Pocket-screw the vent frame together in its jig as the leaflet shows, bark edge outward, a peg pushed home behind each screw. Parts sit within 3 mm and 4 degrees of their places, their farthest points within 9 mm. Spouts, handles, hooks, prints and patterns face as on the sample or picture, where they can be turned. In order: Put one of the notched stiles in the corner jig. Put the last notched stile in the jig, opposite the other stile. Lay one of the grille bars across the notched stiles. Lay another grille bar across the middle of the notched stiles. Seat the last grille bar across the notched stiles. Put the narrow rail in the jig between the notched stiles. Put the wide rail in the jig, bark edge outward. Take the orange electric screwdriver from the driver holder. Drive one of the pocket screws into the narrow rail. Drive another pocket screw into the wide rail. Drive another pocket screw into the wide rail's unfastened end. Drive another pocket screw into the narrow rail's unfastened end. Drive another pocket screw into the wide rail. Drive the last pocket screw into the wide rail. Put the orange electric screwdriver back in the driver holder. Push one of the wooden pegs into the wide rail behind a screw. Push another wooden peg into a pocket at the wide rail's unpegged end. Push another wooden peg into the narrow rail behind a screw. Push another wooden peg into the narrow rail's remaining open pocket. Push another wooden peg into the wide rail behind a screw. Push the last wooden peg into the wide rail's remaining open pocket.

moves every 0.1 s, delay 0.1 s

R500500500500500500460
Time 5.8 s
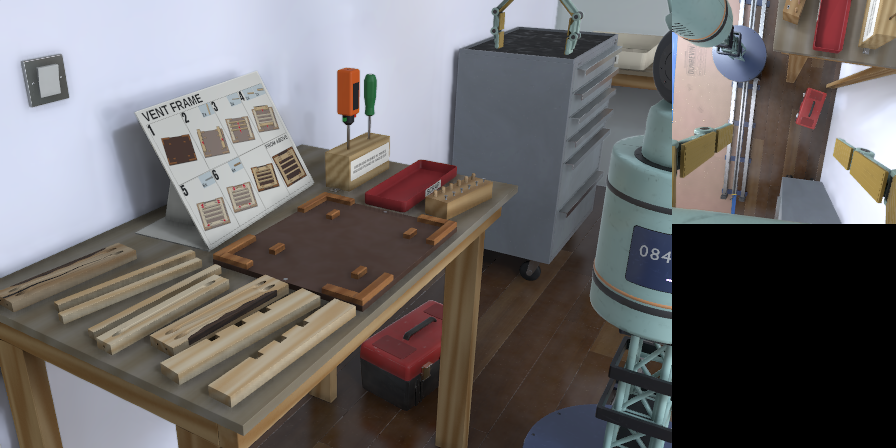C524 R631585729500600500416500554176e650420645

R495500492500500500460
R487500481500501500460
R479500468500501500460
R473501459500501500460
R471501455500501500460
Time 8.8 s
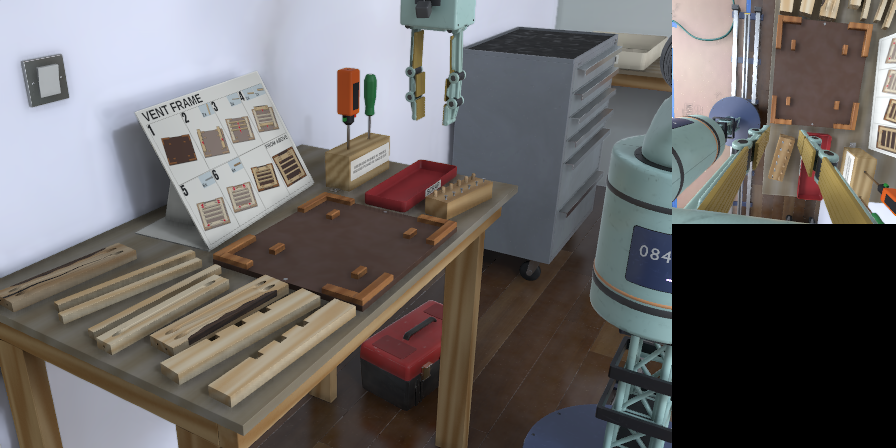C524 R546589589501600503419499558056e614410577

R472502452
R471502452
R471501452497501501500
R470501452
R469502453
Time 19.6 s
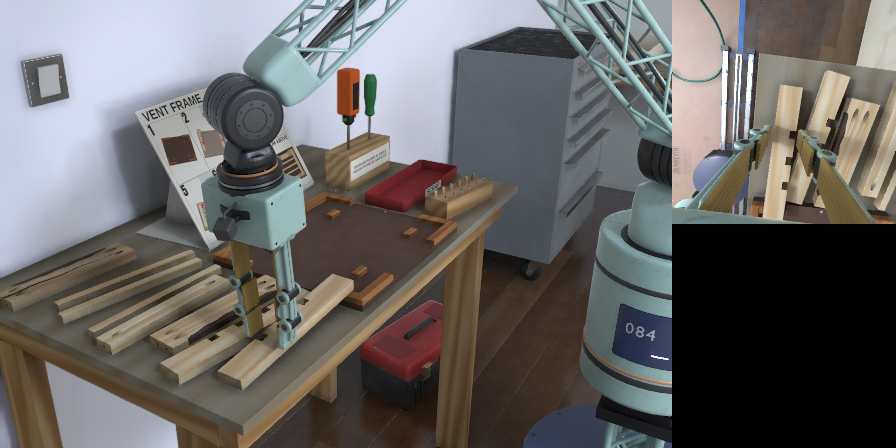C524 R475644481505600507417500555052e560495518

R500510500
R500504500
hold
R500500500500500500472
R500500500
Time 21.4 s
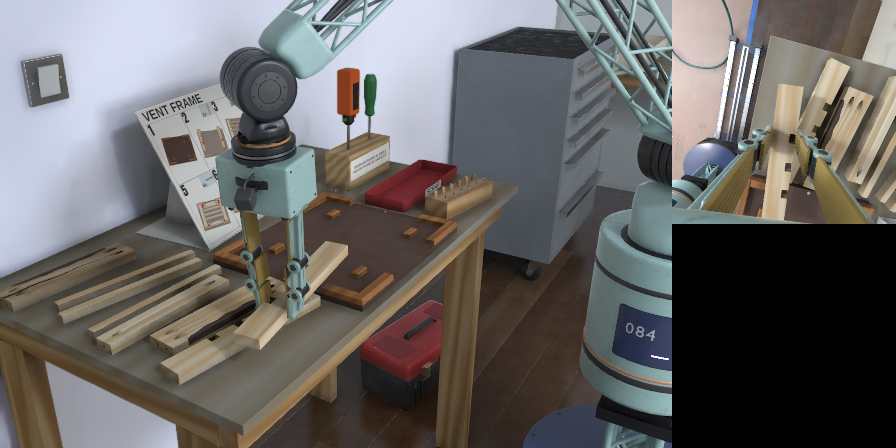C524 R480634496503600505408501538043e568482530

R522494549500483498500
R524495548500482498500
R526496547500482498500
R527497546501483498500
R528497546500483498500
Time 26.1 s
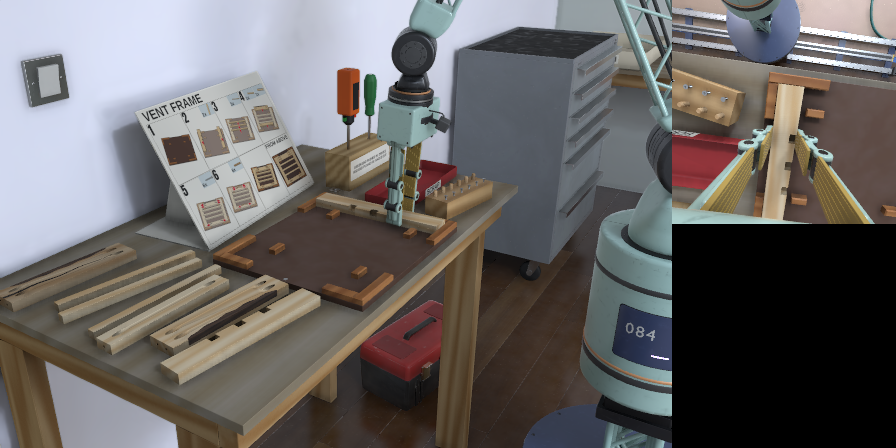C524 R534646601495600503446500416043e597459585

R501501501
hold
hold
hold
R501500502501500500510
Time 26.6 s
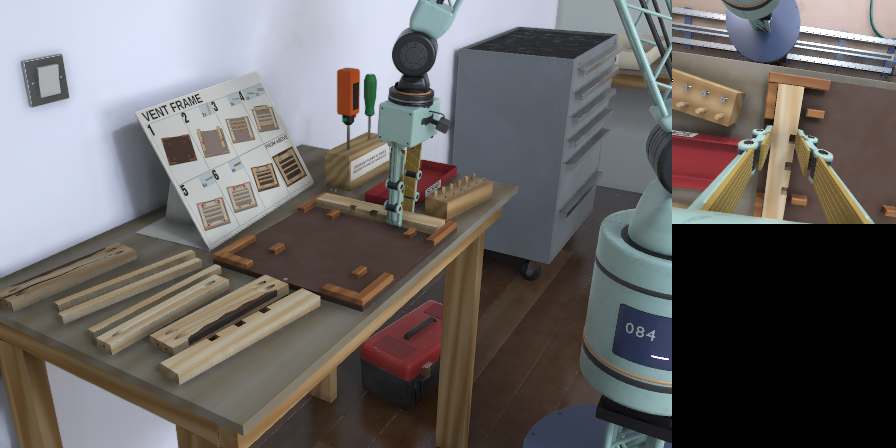C524 R534646601495600503446500416043e597459585

hold
hold
hold
R500498500
R500487500
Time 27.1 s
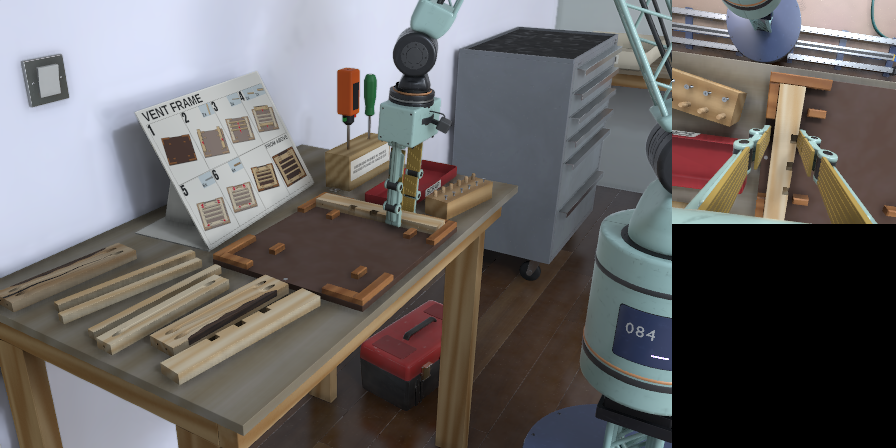C524 R535645601495600504446500416053e598459585

R499476498500501500500
R490472489499506500500
R480478479499511500500
R473486471499515500500
R470491466498517500500
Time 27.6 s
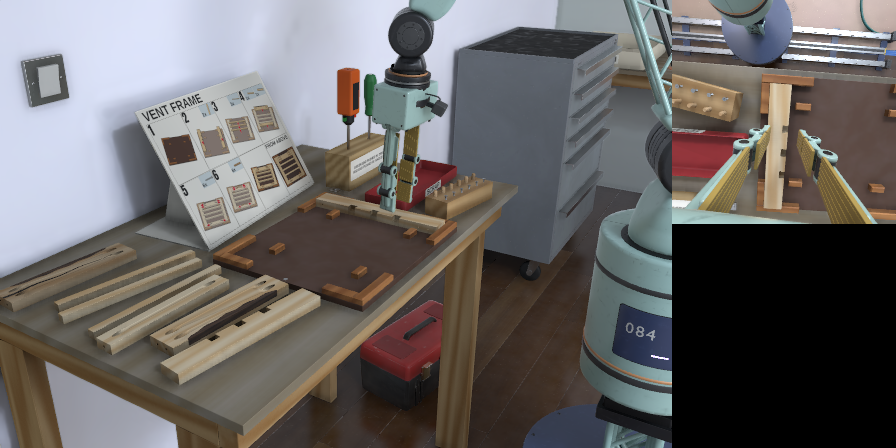C524 R529634595495600504436500423053e604456579

R469495463498518500500
R471496460498519501500
R472498458497519502500
R473499458497518502500
R475499457497518501500
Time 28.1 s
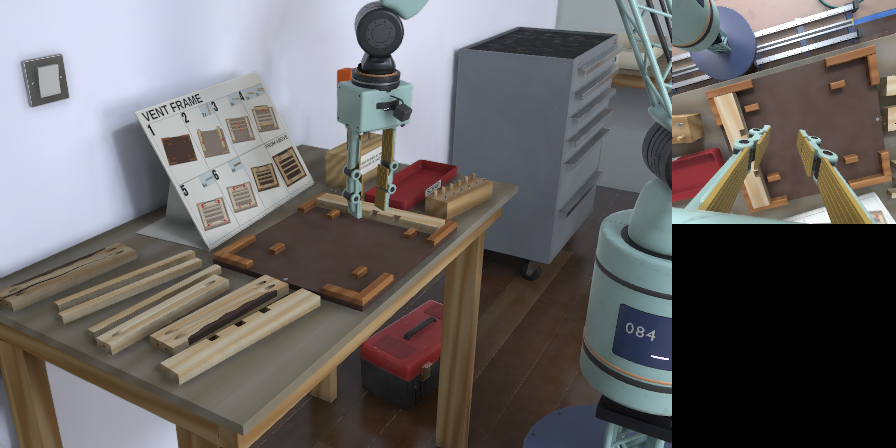C524 R513631575496600504414498449053e595460569

R476499455497519501500
R476500454497519501500
R476500454497518501500
R475502457496518500500
R472502459496518499500
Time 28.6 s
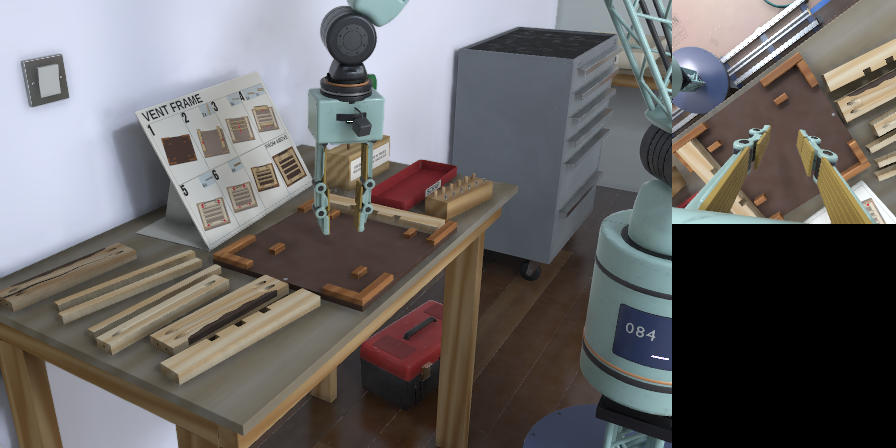C524 R500631551497600504402498482053e586465558

R470503461497518499500
R469503462498518500500
R470503461498519501500
R471504461498519501500
R472505460498518501500
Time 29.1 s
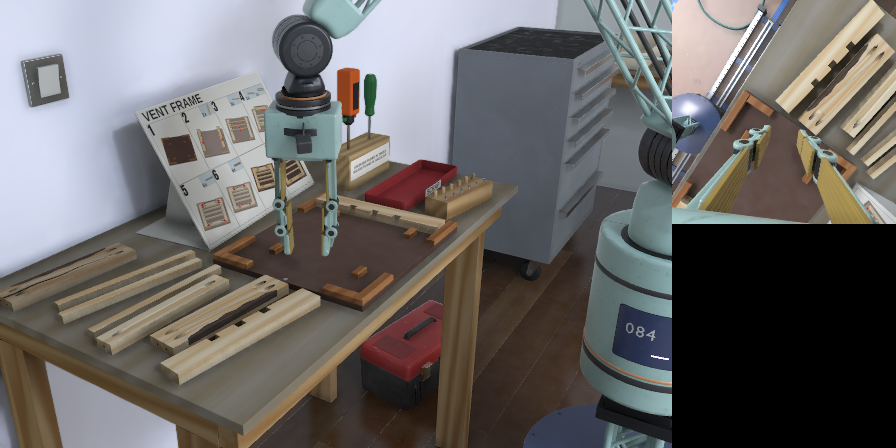C524 R484632530500600502402499518053e573475547

R473506459498518501500
R475506458498518502500
R476507458498519502500
R478509458498518501500
R480511458499517501500
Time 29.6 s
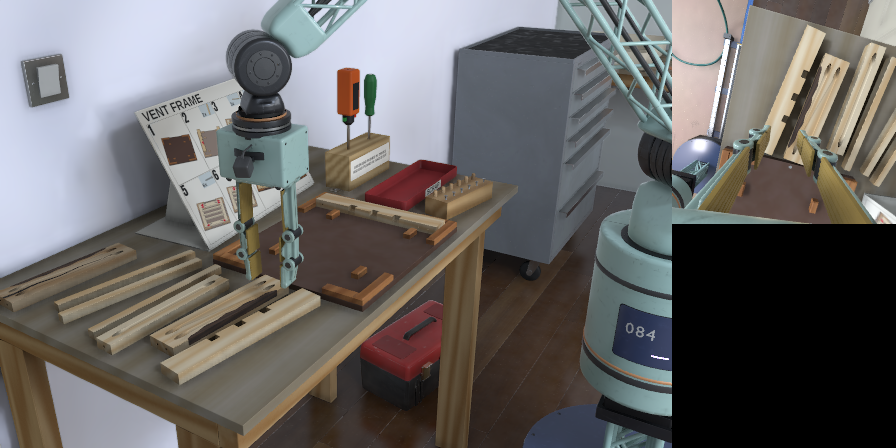C524 R470634508500600501414500551053e562486535

R485513465499514501500
R490513475498510502500
R494510487498506502500
hold
R500501500
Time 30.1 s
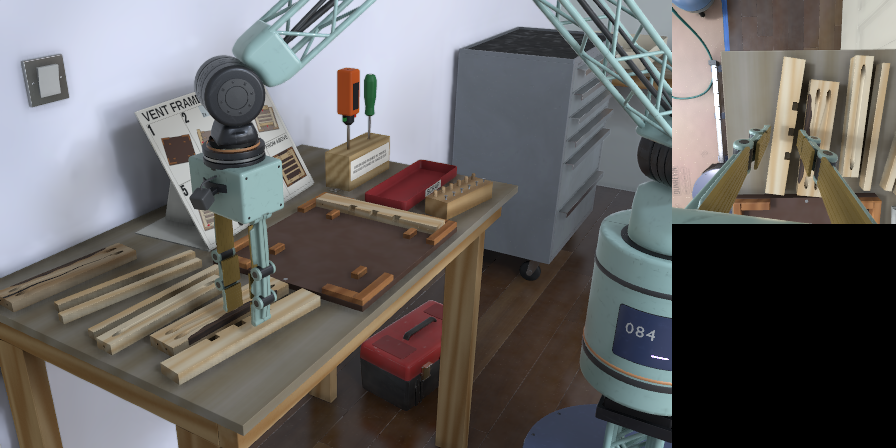C524 R464640494500600501426499567053e558493528

hold
R500500500
hold
hold
hold
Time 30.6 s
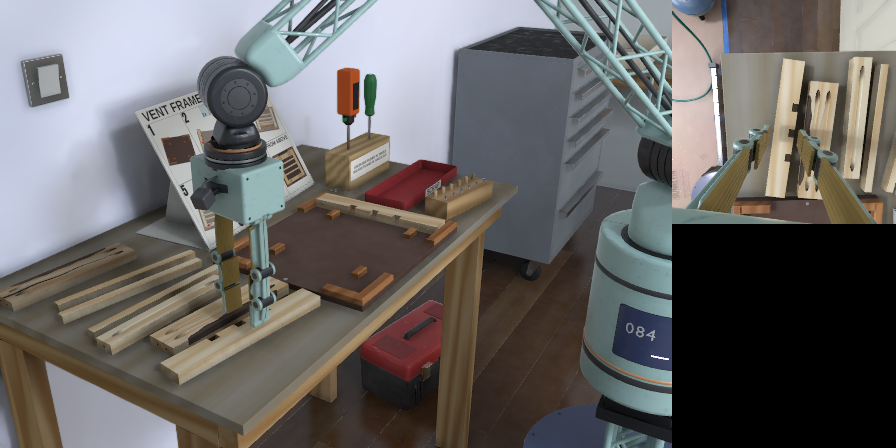C524 R464640494499600500425499567053e558492529

R500509500
R500517500500500499500
R500521500
R500517500
R500510500
R500504500
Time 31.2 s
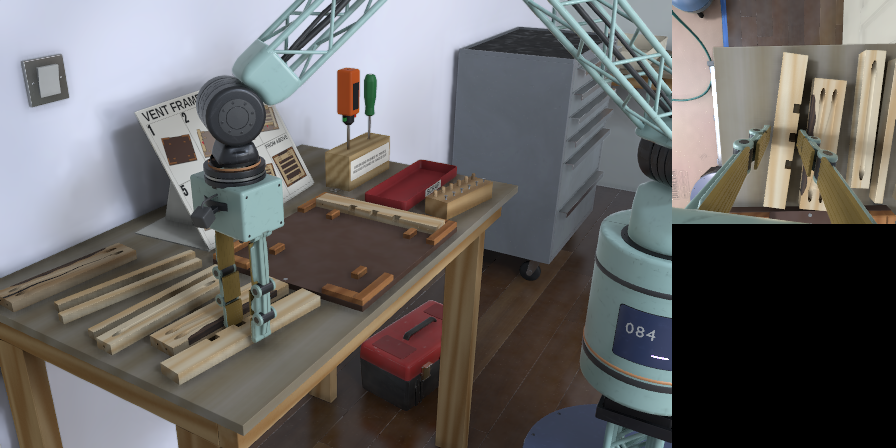C524 R464648494500600500425500567053e554496528

hold
R500501500500500500471
hold
hold
hold
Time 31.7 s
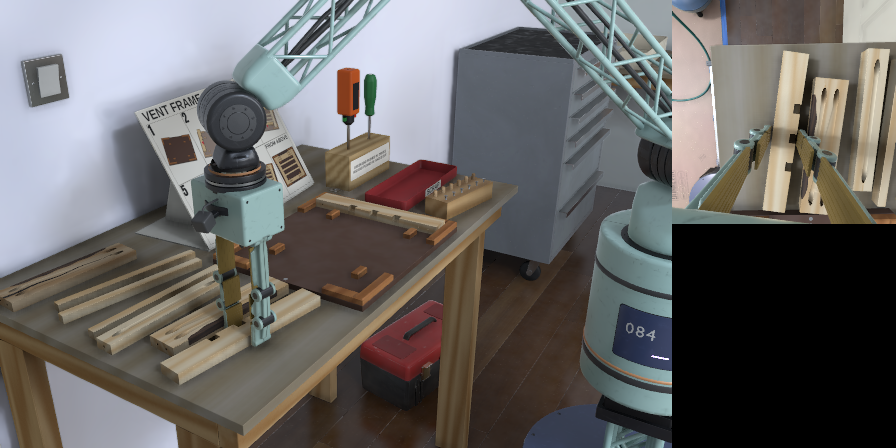C524 R464649494500600500425500567043e554496528

hold
hold
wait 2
R500486500
R500472500499501500500
R503463502500507500500
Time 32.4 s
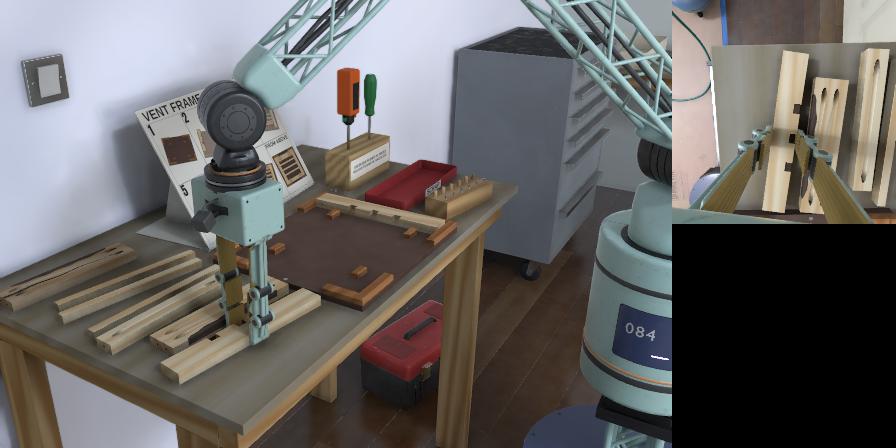C524 R464645494500600500426500567043e557493529

R505465505500513500500
R507473509500517499500
R507481513500518499500
R506491516500519499500
R506493520501519499500
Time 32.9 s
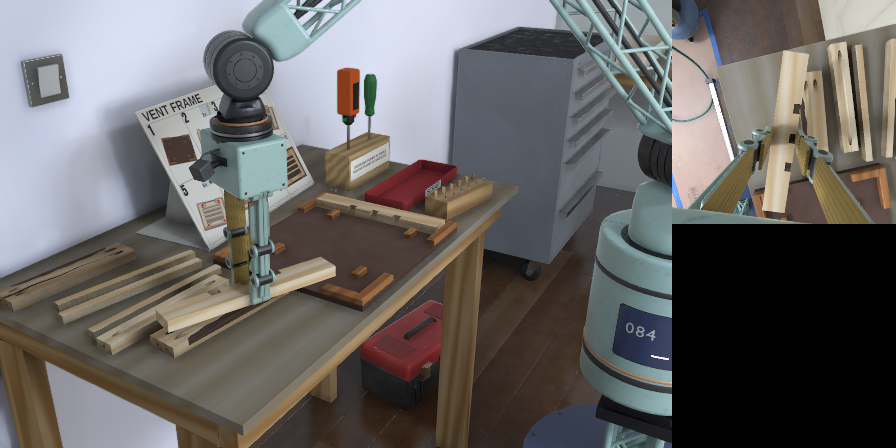C524 R467631498500600499447500585043e564485534

R505497524501519500500
R505499526500519500500
R506501528500519500500
R507502529501518499500
R507503529501518499500
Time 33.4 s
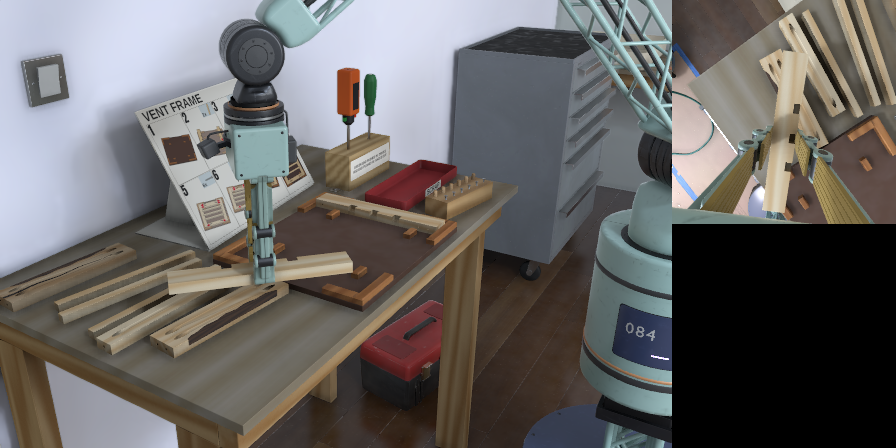C524 R470630512499600499481501598043e566481541

R507502529501519499500
R508503529501519500500
R509503529501519500500
R509503528501519499500
R509504528501519499500
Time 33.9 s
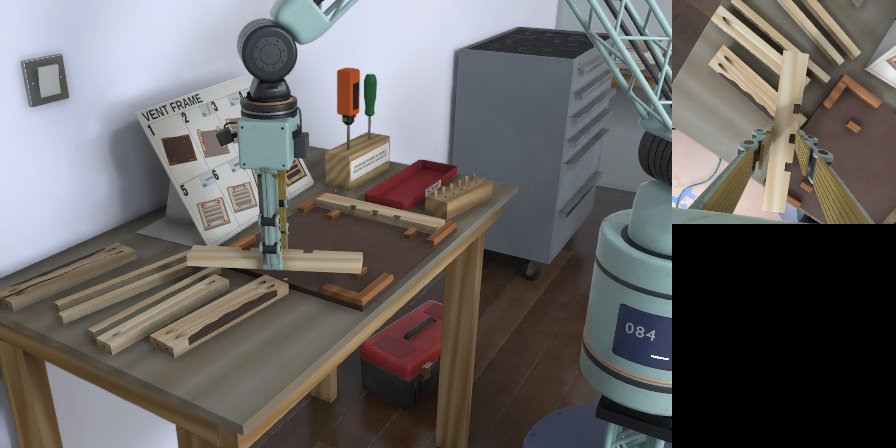C524 R475632528499600499517501599043e569478549

R511505527501519499500
R511505527501518500500
R511508524501517500500
R509511520501515499500
R506515513501509499500
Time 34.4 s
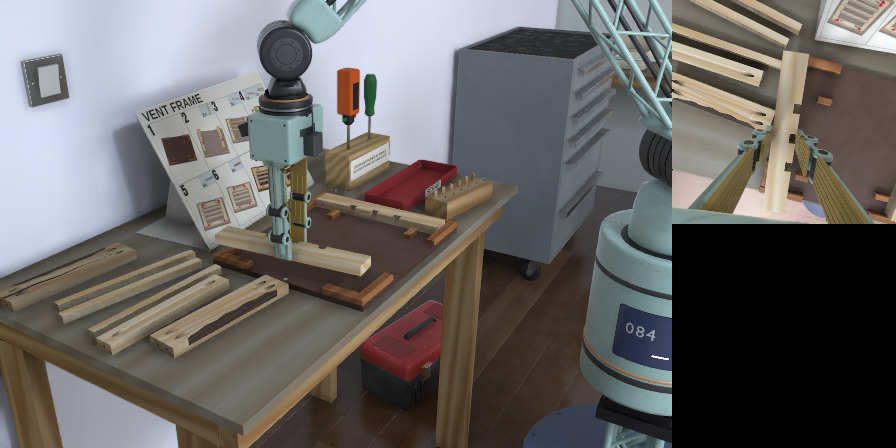C524 R480636542499600500550501587043e570476556

R502516505
R500512501
R500505500500500500500
hold
hold
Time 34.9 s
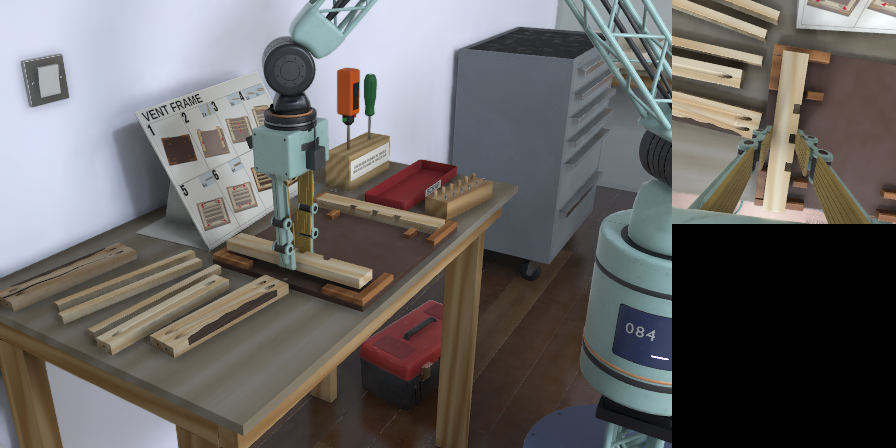C524 R481641544500600500554500584043e568477556

hold
hold
hold
R500503500
R499506501
R499508501
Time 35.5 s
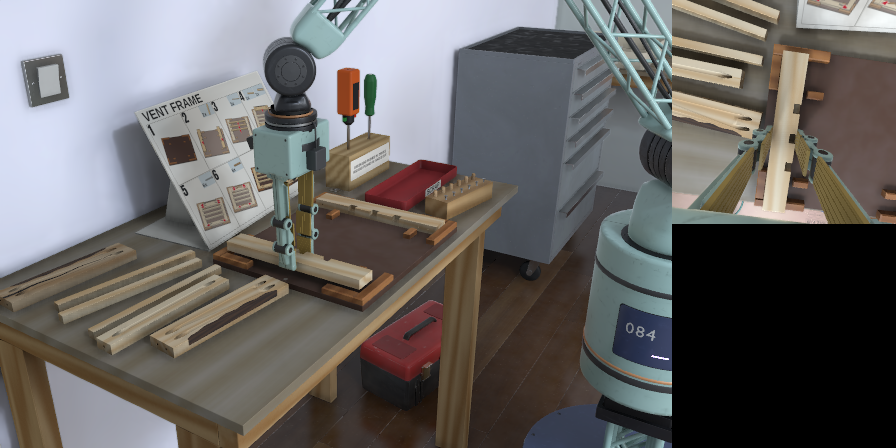C524 R481643545500600500554500584043e567478556

R500508500
R499507499
R498507499
hold
R499502499
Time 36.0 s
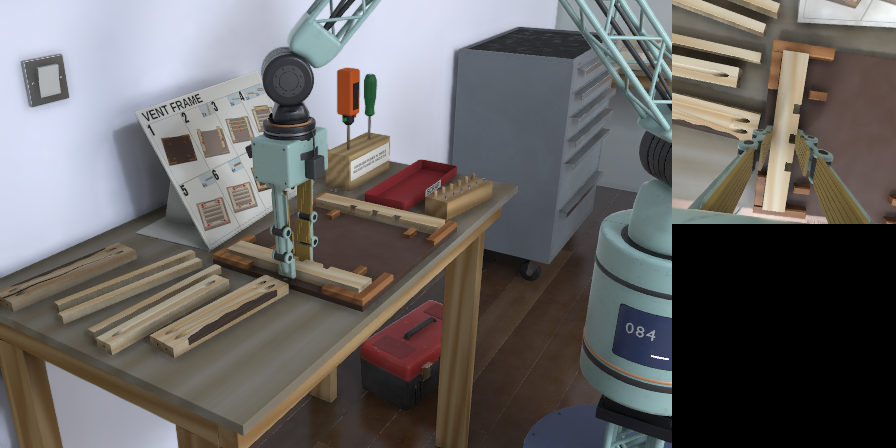C524 R481646544501600499554500584043e565480556

hold
hold
R499502499500500501510
R499502499500500501508
hold
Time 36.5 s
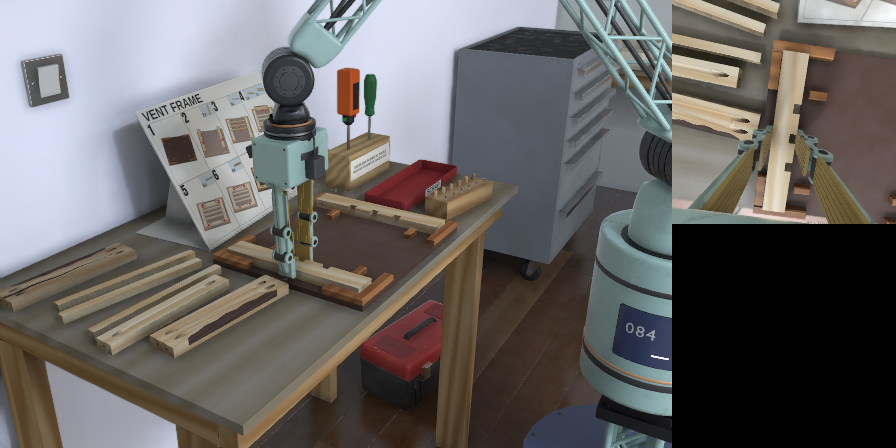C524 R481646544500600500554500584049e565480556

hold
hold
hold
R500493500
R500481500
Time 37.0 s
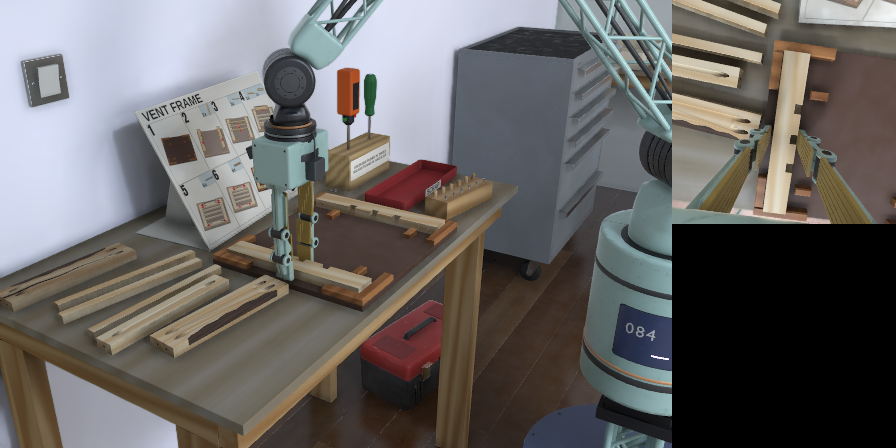C524 R481645544500600500554500584051e566479556

R495473500500497500500
R484473499500493500500
R473479498500488499475
R466484497500484499500
R464489497500482500500
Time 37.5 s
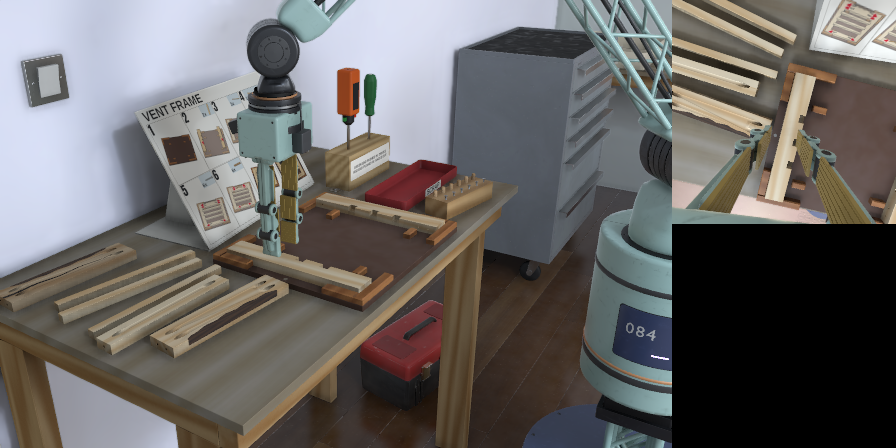C524 R471633543500600500540500592038e566479556

R464491497500482500500
R464493498500482501500
R465494498500482501500
R467493498500482501500
R468494498500482502500
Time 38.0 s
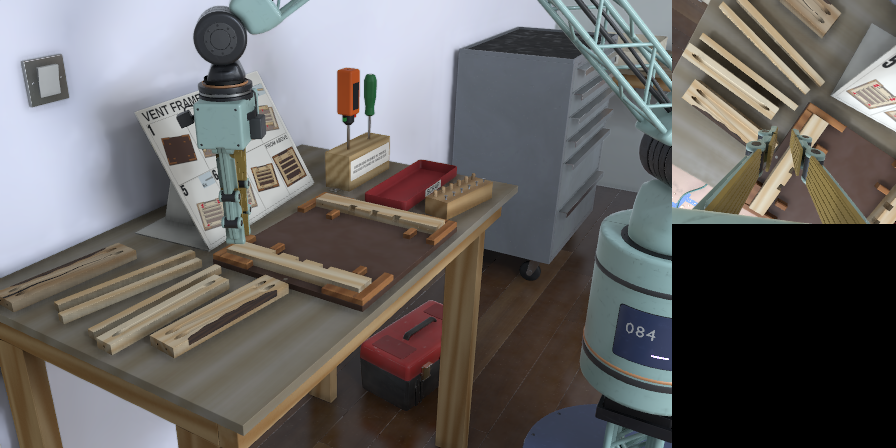C524 R452628542502600500506500600026e555489555

R468495498500482502500
R469495498500483501500
R469497497500483501500
R468500496500482502500
R467504493500482502500
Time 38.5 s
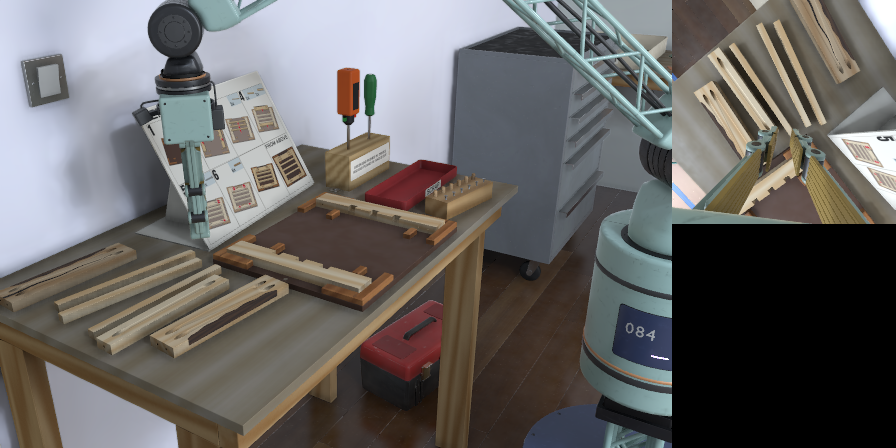C524 R433625540501600500470500595026e544500554

R466510490500482501500
R466513489500482501500
R467515489500482501500
R469517488499483502500
R470520488499483502500
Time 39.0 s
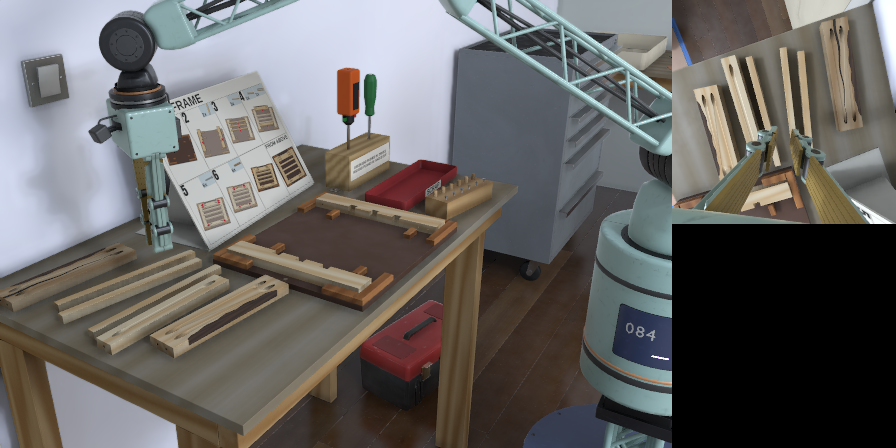C524 R417631535501600500443500582026e530520551

R475521490500485502500
R482522492500488502500
R489517494500492502500
R495509497
R499503499
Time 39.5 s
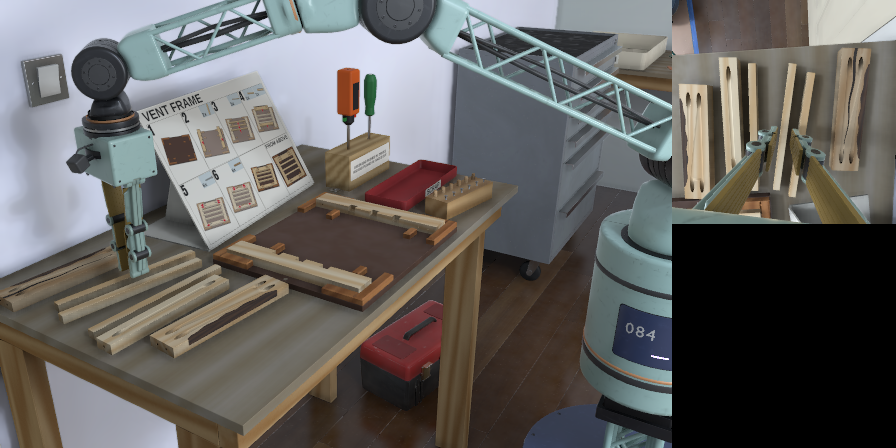C524 R409640531500600501428500570026e523533548

hold
hold
hold
hold
hold
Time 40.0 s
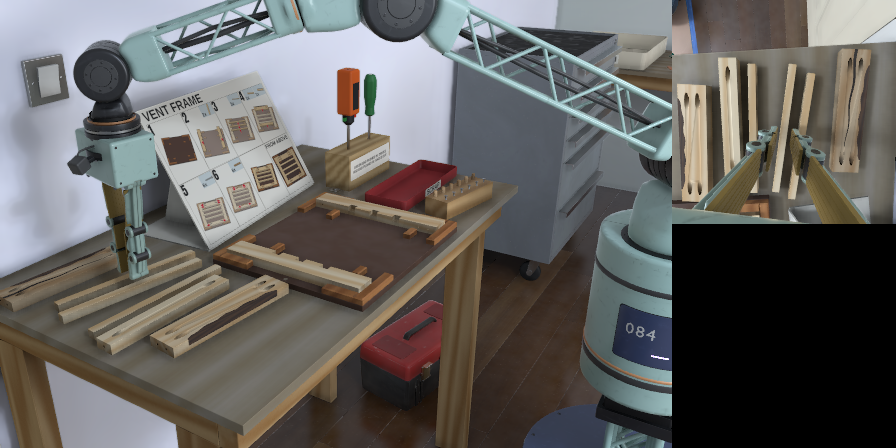C524 R409640532499600501428499570026e524532548

R500509499
R500517499500499499500
R499521499
R500518500
R500511500
R500505500
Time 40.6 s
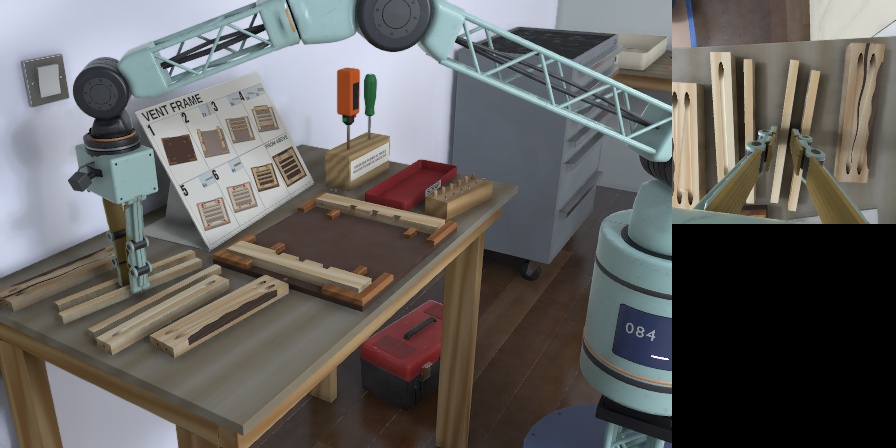C524 R409648531501600501428500569026e522536548

hold
R500500500500500500474
hold
hold
hold
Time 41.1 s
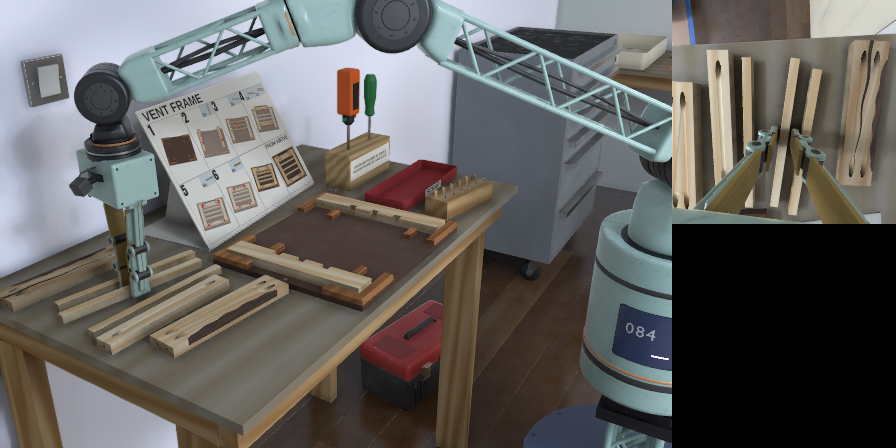C524 R409649531501600501428500569021e522536548

hold
hold
hold
hold
R500487500
R502473501
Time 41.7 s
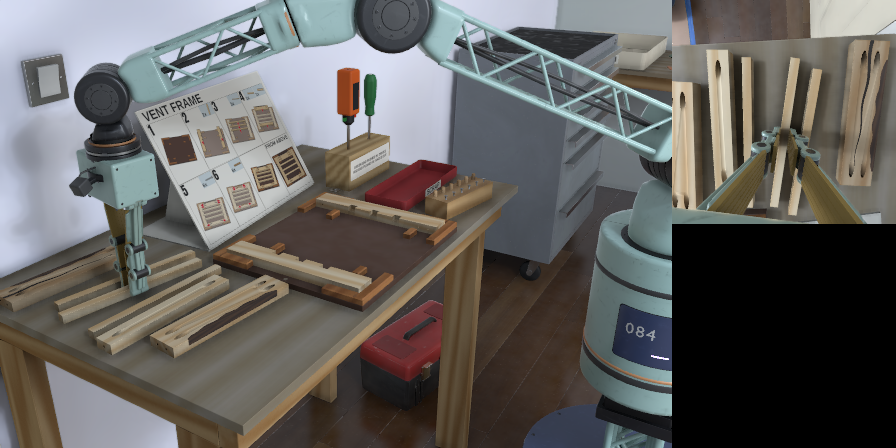C524 R409648531501600501428500569014e522535548

R511464507
R520467516500499500500
R530474526500497500500
R537483533500497499500
R540492536500497498500
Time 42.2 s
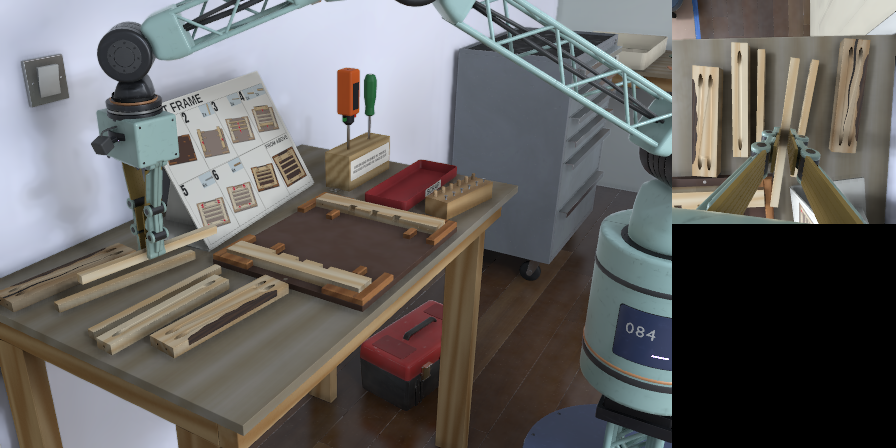C524 R421633541499600500426499567014e534513554

R540495536500497498500
R541497536501497498500
R541498535501497498500
R542498534501497498500
R543499533501497497500
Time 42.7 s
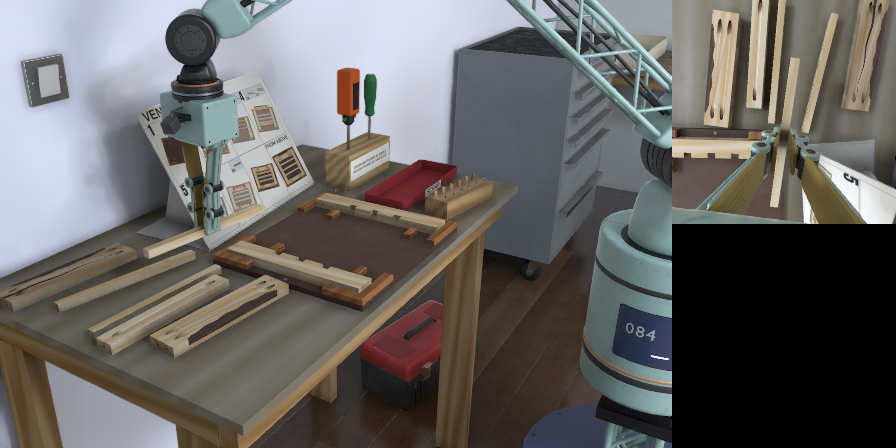C524 R444631560498600500422499562014e550493565

R545499530501497498500
R546501528501497498500
R547501526501497498500
R547502525501497497500
R549503523501497497500
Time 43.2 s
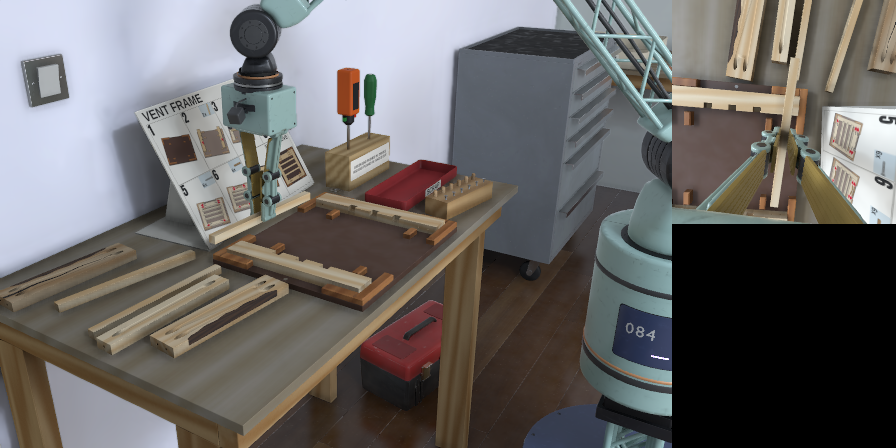C524 R469632575498600500418499557014e566478572

R548505521501498498500
R543508517501498498500
R536510513
R522514508500499497500
R508515503500499498500
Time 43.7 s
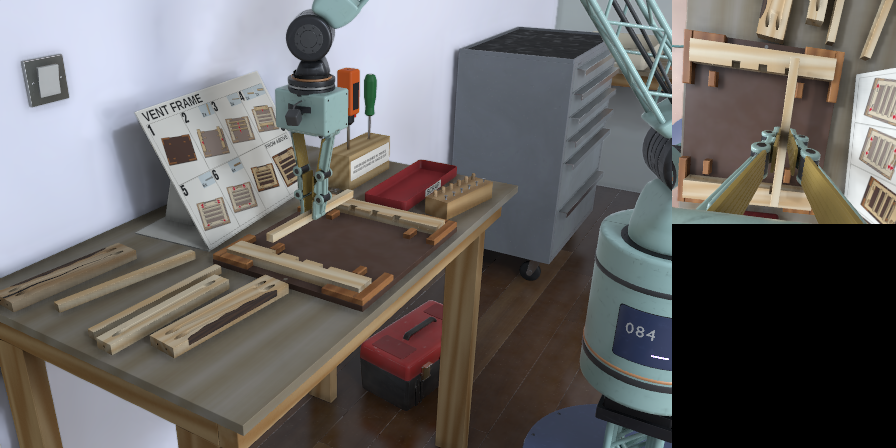C524 R490636584499600500416499555014e576471577

R500512500
R499505499
hold
hold
hold
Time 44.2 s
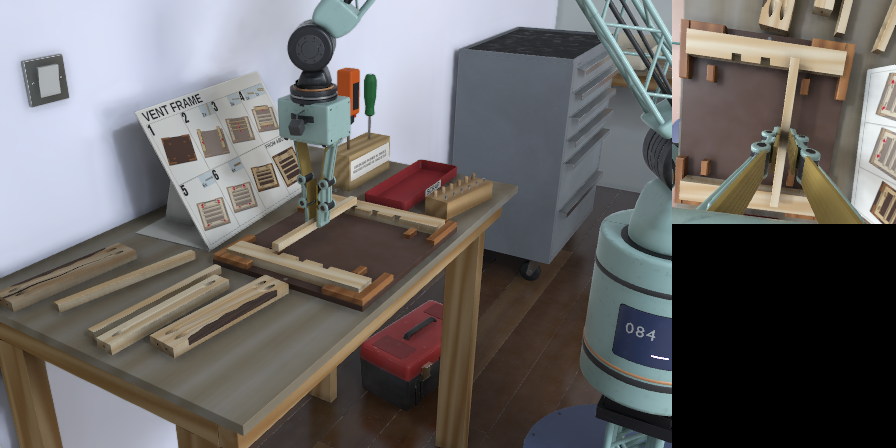C524 R490640584500600501416500554014e574473577

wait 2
R500503500
R500506500
R500508500
R500508500
R500509500
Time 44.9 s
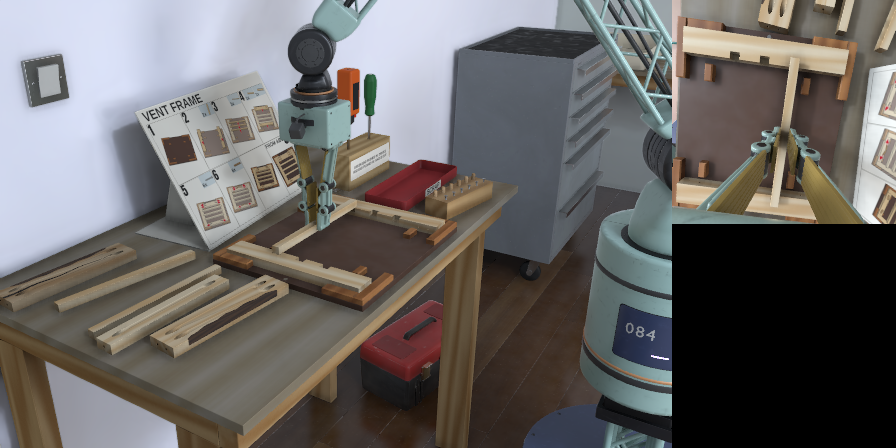C524 R490642584500600501416500554014e572474577

R500509500
hold
hold
R500503500
R500501500500500500510
R500501500500500500508
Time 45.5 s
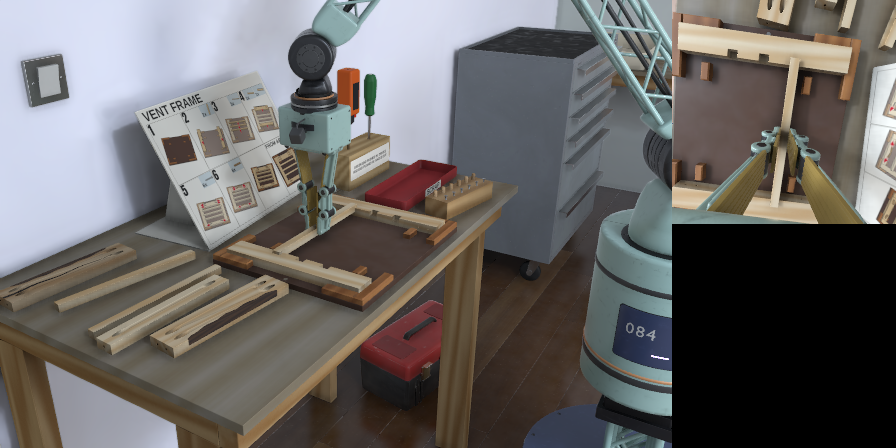C524 R490644584500600501416500554014e571474577

hold
hold
R500497500
R500486500
R497475499500500500505
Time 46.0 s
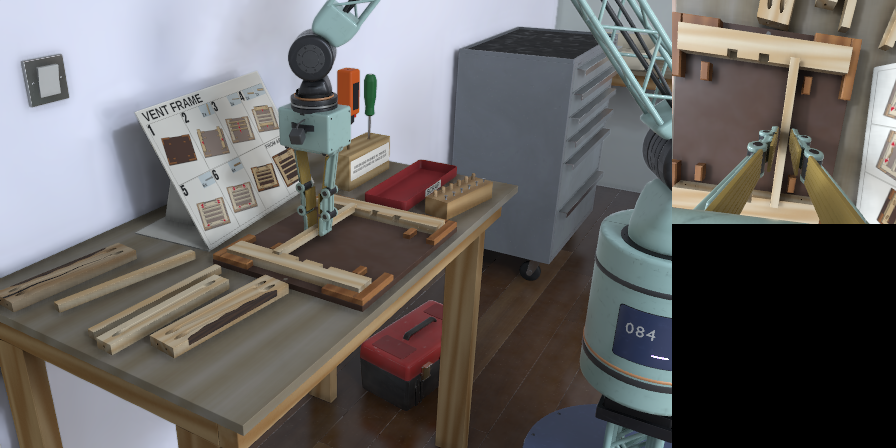C524 R490643584501600501416500554023e573473577

R484472495500501500500
R468479490500503500500
R456487484500504499500
R450492481500504500500
R447497479500504500500
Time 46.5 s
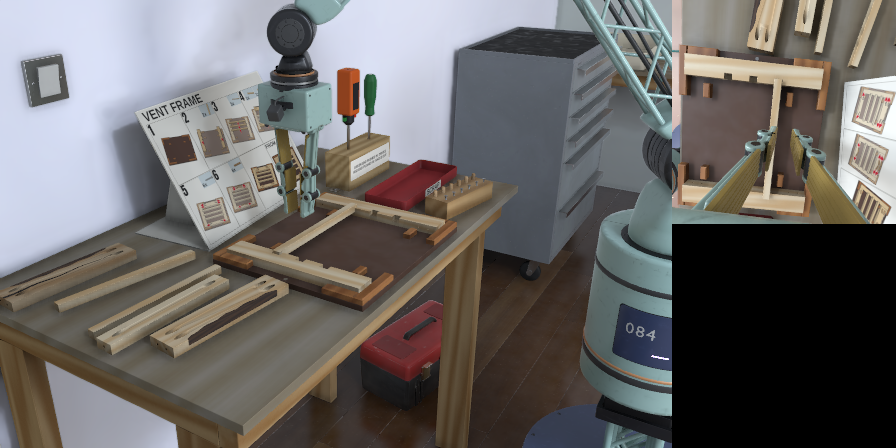C524 R476631579501600501418500558028e567477573

R449497477500504501500
R449499475500504502500
R451500473500504502500
R451501471500505502500
R452502470499505502500
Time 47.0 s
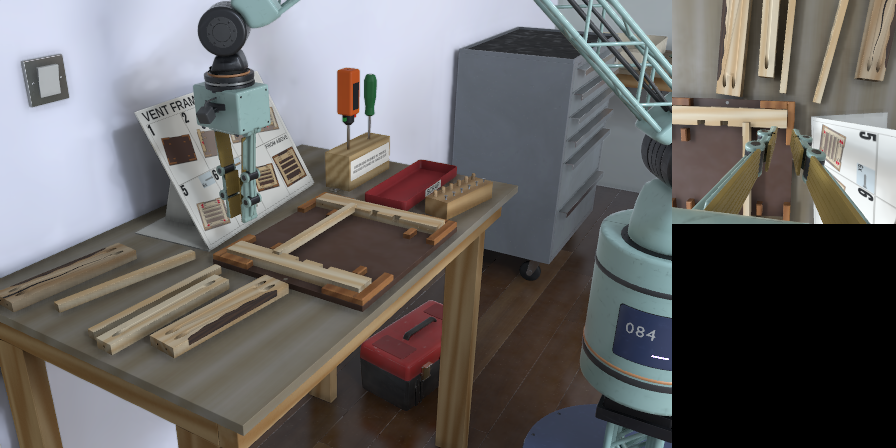C524 R448630566502600501423501564028e550493566

R453502469499504502500
R453504470499504502500
R451507471499503503500
R450509474499502503500
R452513477
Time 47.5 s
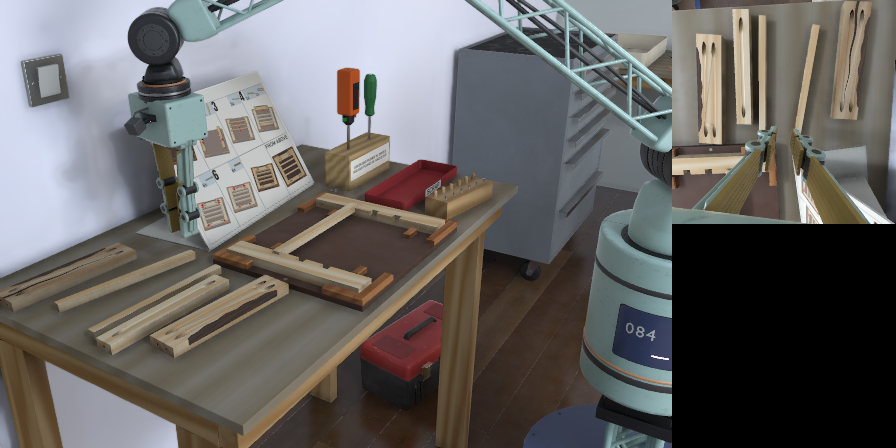C524 R423631550502600501428501569028e532515558

R456516478
R465519482
R475522487
R486517493
R494509497
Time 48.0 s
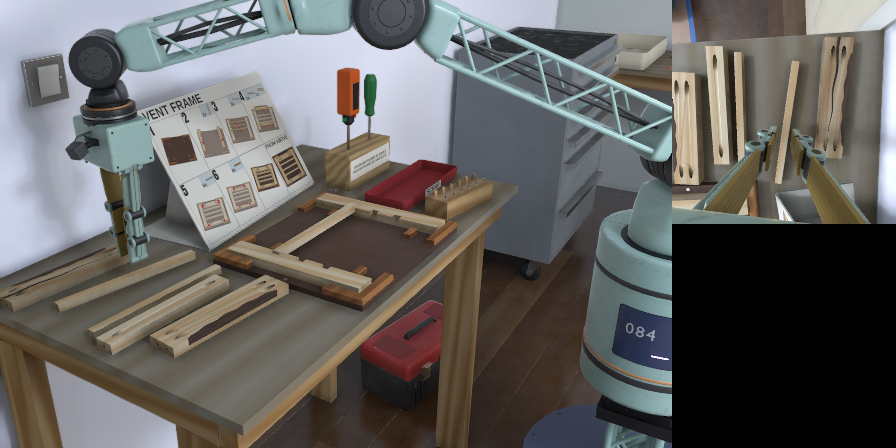C524 R405639541501600501428500570028e520539553

hold
hold
hold
hold
hold
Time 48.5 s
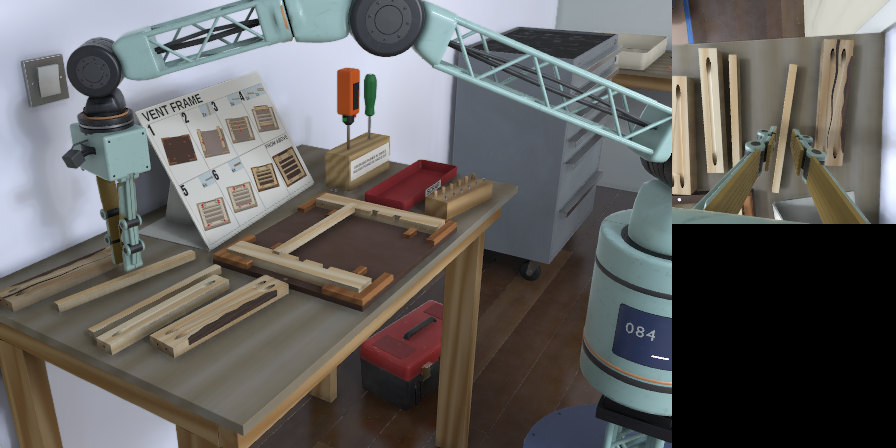C524 R404640541500600500428500570028e520538553

R499508500
R499517500
R500521500
R501517500
R500510500
